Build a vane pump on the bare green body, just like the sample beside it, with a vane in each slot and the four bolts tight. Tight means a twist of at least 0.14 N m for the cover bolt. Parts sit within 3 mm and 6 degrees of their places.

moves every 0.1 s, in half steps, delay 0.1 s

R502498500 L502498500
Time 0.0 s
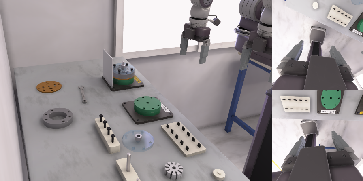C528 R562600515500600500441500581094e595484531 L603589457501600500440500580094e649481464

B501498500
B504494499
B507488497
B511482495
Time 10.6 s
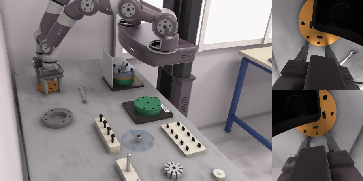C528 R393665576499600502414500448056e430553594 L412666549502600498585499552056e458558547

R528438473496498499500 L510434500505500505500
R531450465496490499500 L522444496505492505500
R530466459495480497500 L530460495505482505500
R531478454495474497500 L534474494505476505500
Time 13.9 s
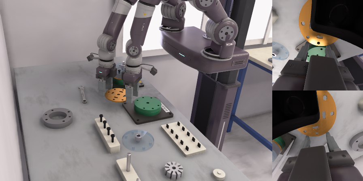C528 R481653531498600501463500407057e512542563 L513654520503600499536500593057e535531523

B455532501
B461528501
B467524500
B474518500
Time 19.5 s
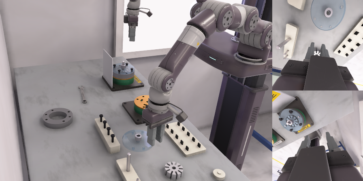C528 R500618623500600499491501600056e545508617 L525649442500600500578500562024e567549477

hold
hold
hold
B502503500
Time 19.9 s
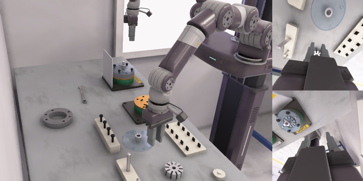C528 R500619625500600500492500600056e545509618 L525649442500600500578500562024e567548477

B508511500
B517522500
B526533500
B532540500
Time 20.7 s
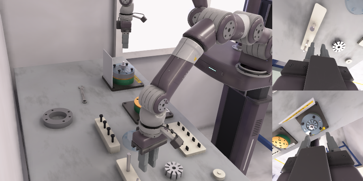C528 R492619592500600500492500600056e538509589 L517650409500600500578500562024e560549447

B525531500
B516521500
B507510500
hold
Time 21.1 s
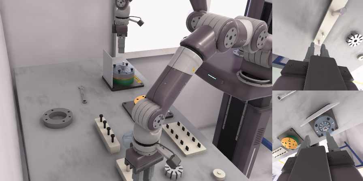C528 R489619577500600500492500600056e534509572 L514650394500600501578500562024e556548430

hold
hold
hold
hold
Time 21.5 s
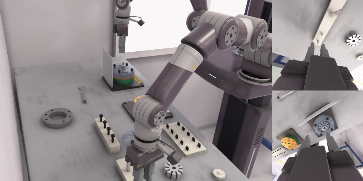C528 R489619579500600499492501600056e534509571 L514649396500600500578500562024e556548430

hold
hold
hold
hold
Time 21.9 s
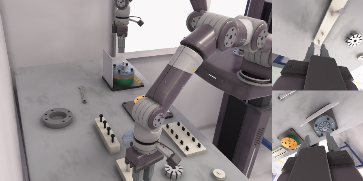C528 R489619578500600500492500600056e533509571 L514649395500600500578500562024e556548430

L506514501
L512528502
L511532502
L504528501
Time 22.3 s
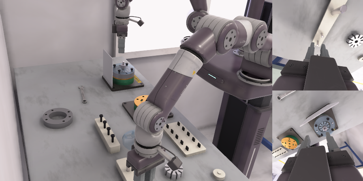C528 R489619578500600500492500600056e533509571 L516653395500600500578500562024e556550429

L502516502
L502506502
hold
L502498500500500500476
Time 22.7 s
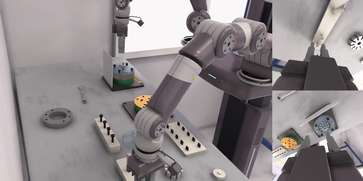C528 R489619578500600500492500600056e533509571 L516657395500600500578500562024e556553429

hold
hold
hold
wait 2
L502478502
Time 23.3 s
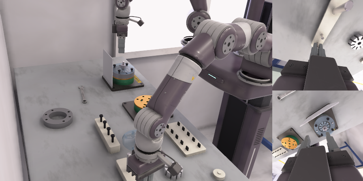C528 R489619578500600500492500600056e533509571 L516657395500600500578500562007e556553429

L502458502
L502448502
L503448504
L503450518
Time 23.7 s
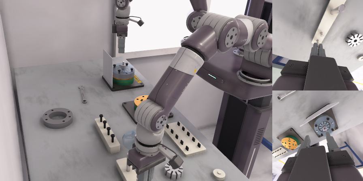C528 R489619578500600500492500600056e533509571 L516650395500600500578500562007e557548430

L502458536
L501472569
L500484601
L501492619
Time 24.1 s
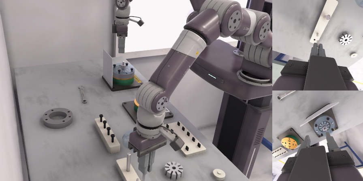C528 R489619578500600500492500600056e533509571 L516641403500600500578500562007e558538435

L502496621
L502498621
L502498623
L502498623
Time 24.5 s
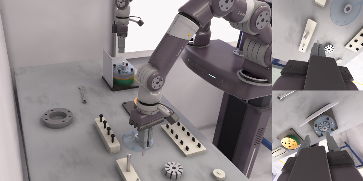C528 R489619578500600500492500600056e533509571 L516640429500600499578501562007e556529449

L502500623
L502500623
L502500625
L502498623
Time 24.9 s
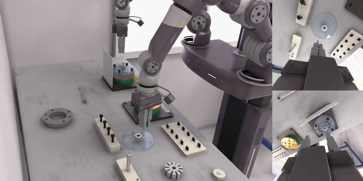C528 R489619578500600500492500600056e533509571 L517640458500600499578501562007e555525469

L502498621
L502498623
L504500623
L502500621504500501500
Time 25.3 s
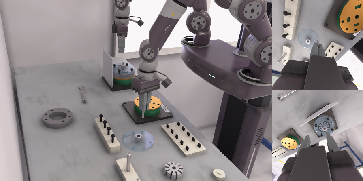C528 R489619578500600500492500600056e533509571 L517640482500600499578501563007e555524481

L502500621
L502500623
L502500621
L503504615
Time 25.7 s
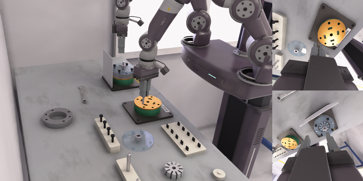C528 R489619578500600500492500600056e533509571 L518640508500600499578501563007e556525496

L503508603
L502516573
L503520540
L501514516
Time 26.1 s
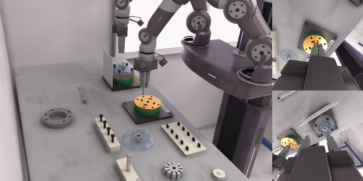C528 R489619578500600500492500600056e533509571 L518642529500600499578500563007e556530508

hold
L502500500
hold
L504500499
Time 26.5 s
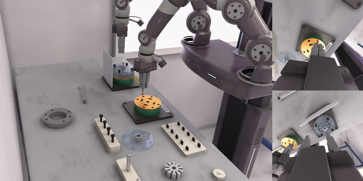C528 R489619578500600500492500600056e533509571 L518644531500600500578500563007e556532510

L505500495498500498500
L509502492495500497500
hold
hold
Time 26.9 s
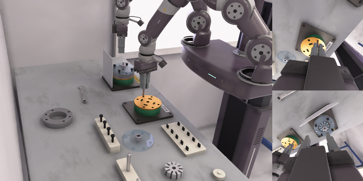C528 R489619578500600500492500600056e533509571 L519645530501600498578500562007e556533510

L504502499
L502506500
L502506500
L502504500
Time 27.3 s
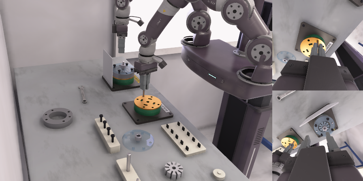C528 R489619578500600500492500600056e533509571 L519646530502600498578500562007e555533510

L502504500
L502504500
L502504500
L502502502
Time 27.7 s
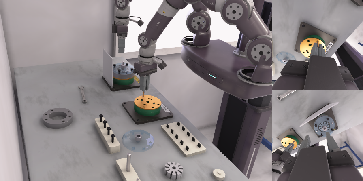C528 R489619578500600500492500600056e533509571 L519647530502600498578500563007e555534511

L502502502
hold
L502504500
L502508500
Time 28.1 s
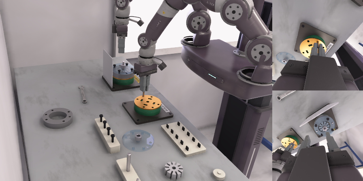C528 R489619578500600500492500600056e533509571 L519648530502600498578500563007e555535511

L502508500
L502508500
L502510500
L502510500
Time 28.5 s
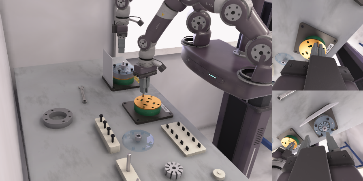C528 R489619578500600500492500600056e533509571 L519650530502600498578500562007e554536511

L502498500
hold
hold
hold
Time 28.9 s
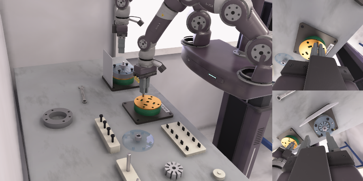C528 R489619578500600500492500600056e533509571 L519650530502600498578500562007e554537511

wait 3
L502500500
L502502500
L502504500
L502506500
hold
hold
L502498500
hold
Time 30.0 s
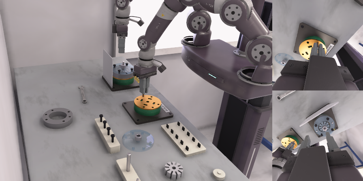C528 R489619578500600500492500600056e533509571 L519650530502600498578500563007e554537511

hold
hold
L502500500500500500517
hold
hold
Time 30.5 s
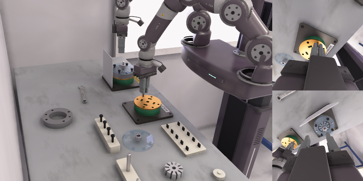C528 R489619578500600500492500600056e533509571 L519650530502600498578500562015e554537511

hold
L504494497
L504480497
L503470491
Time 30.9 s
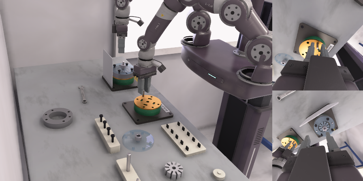C528 R489619578500600500492500600056e533509571 L519650530502600498578500562024e554537511

L502470461
L500476425
L499484397
L497490381
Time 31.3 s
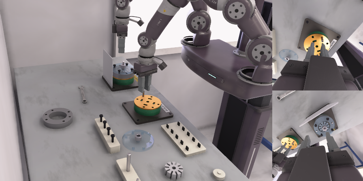C528 R489619578500600499492501600056e533509571 L518645522502600498578500562024e555531505

L498494375500502500500
L498494375
L497494373
L497494373498500502500
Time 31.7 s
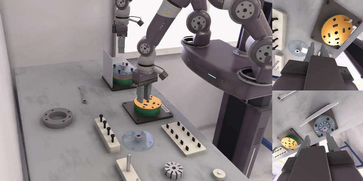C528 R489619578500600500492500600056e533509571 L517643496502600500579499562024e553527489

L500496374
L500496374
L498496375
L498496375
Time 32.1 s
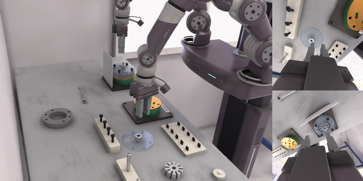C528 R489619578500600500492500600056e533509571 L515642469501600500579499562024e553526473

L497496373
L497496373
L497496373
L498496375
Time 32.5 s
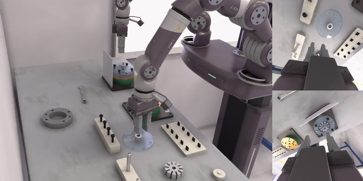C528 R489619578500600500492500600056e533509571 L514642443501600500579499562024e554529457

L498500375
L498508379
L498526389
L499542407
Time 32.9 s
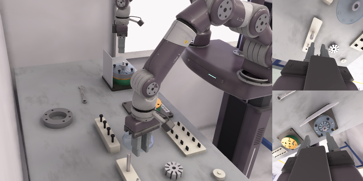C528 R489619578500600500492500600056e533509571 L513642417501600501579499562024e555536442

L499548445
L501540480
L501522496
hold
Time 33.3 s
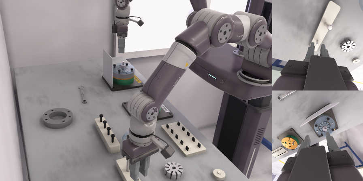C528 R489619578500600500492500600056e533509571 L512651404501600500579499562024e554548434

L502500500500500500500
L502500500
hold
L500500502
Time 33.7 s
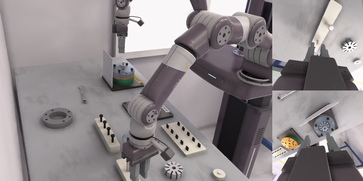C528 R489619578500600500492500600056e533509571 L512652403501600500579499562024e554549434

L500508502500498502500
L502518502
L502522502
L500520502
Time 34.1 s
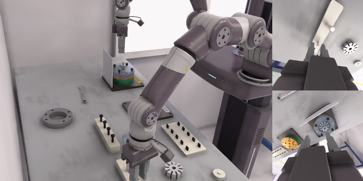C528 R489619578500600500492500600056e533509571 L512655404500600500578500563024e553551434

hold
hold
L502498500500500502476
hold
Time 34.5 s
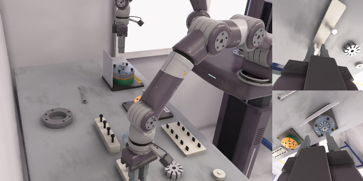C528 R489619578500600500492500600056e533509571 L512657404500600500578500563024e553552433

hold
hold
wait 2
L502478502
L502458502
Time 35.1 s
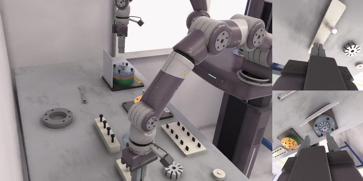C528 R489619578500600500492500600056e533509571 L512657404499600501578500563007e553552433

L502446502
L503444506
L508450535
L512460571
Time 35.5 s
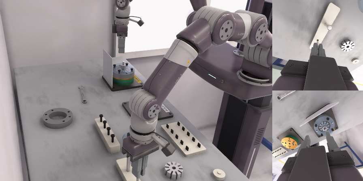C528 R489619578500600500492500600056e533509571 L512647404499600500578501563007e555544435

L515472601
L518484619
L521492626
L521496628
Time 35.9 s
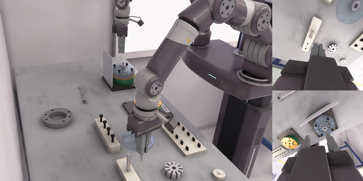C528 R489619578500600500492500600056e533509571 L515641423499600500578501563007e556532446

L521498626
L519498627
L519498627
L521498626
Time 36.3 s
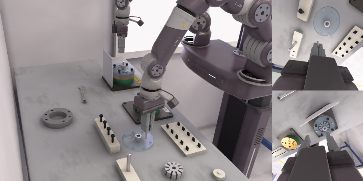C528 R489619578500600500492500600056e533509571 L519641450499600499578501563007e557525462

L521498626
L521498624
L519498627
L521500626
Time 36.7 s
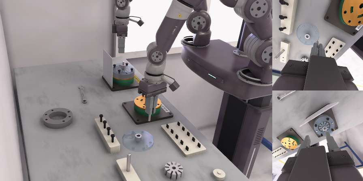C528 R489619578500600500492500600056e533509571 L523640477499600499578501563007e558522478

L520502618
L518506609
L515516577
L509522543
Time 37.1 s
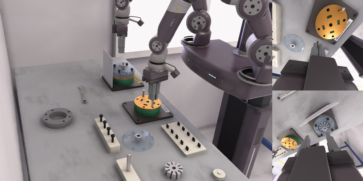C528 R489619578500600500492500600056e533509571 L527641502500600499578501563007e560523494

L505516519
hold
hold
hold
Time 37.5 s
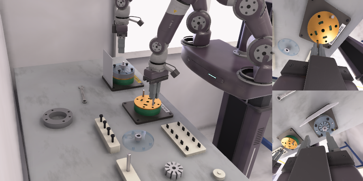C528 R489619578500600500492500600056e533509571 L528644508500600500578500563007e559525497

L502502500
L502506498500498500500
L504508497
L504506497
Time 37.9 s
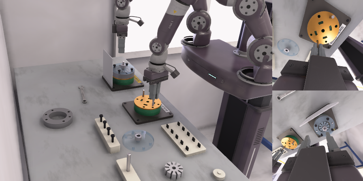C528 R489619578500600500492500600056e533509571 L528645508500600500577500563007e558526497

L502504498
L502502500
L502502500
L504504499
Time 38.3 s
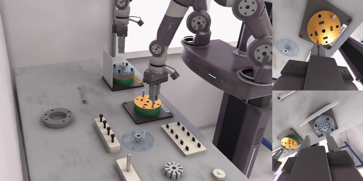C528 R489619578500600500492500600056e533509571 L528646508500600500577500563007e558527498

L504504499
L504502501
L506500501
L504500501
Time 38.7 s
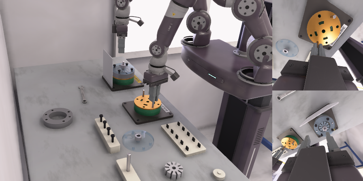C528 R489619578500600500492500600056e533509571 L528647508500600500577500563007e557527498

L504504499
L502506500
L502508500
L504510499
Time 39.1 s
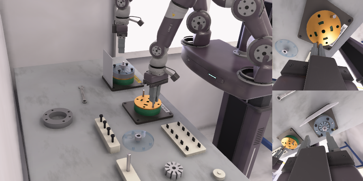C528 R489619578500600500492500600056e533509571 L528648508500600500577500563007e557528498

L504510499500500500500
L502508500
L502506500
hold
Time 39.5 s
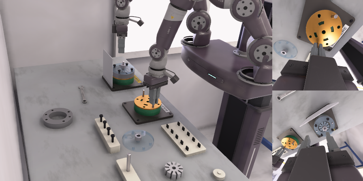C528 R489619578500600500492500600056e533509571 L528651508500600499577500563007e556530499

hold
L504500499500500500517
hold
hold
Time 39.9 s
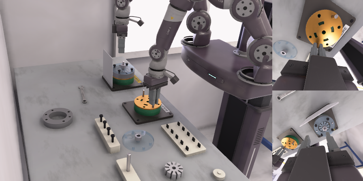C528 R489619578500600500492500600056e533509571 L529651508500600499577500563023e556530499

hold
L502494498
L502478498
L497464496500498500526
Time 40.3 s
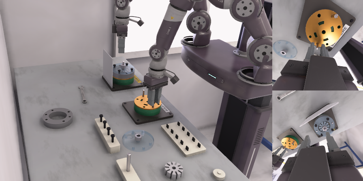C528 R489619578500600500492500600056e533509571 L529650508500600499577500563024e556530499

L477462484500494500500
L452468469500484500500
L426482455500460500500
L408496444500438500500
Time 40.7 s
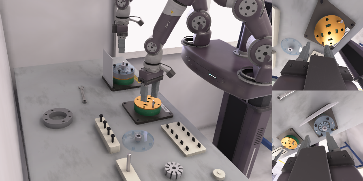C528 R489619578500600500492500600056e533509571 L521643504500600500571500571050e557526495

L399504440500430500500
L399508438500430502500
L407512442500436502500
L421516450498444502500
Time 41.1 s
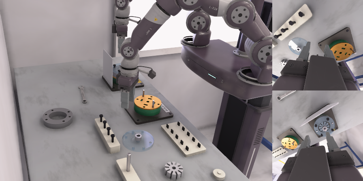C528 R489619578500600500492500600056e533509571 L499645492501600500528499596050e547535487

L441518463498464502500
L464518478
L482512489
hold
